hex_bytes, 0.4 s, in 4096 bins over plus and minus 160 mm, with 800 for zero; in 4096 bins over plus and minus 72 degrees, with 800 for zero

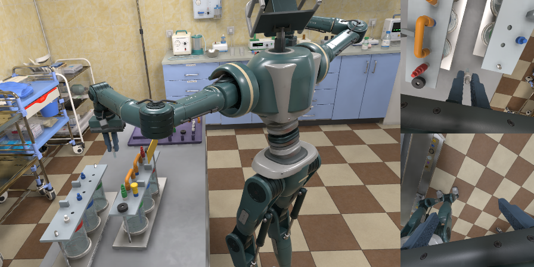R 408 392 1498, 0 100 0, 78 0 63, 110. L -341 516 916, 1 100 0, -100 1 0, 14. Base. Camera 731, -3 46 89, 100 5 0

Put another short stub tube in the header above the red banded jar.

800800800800800800000C9B97976F800800800E95800800800
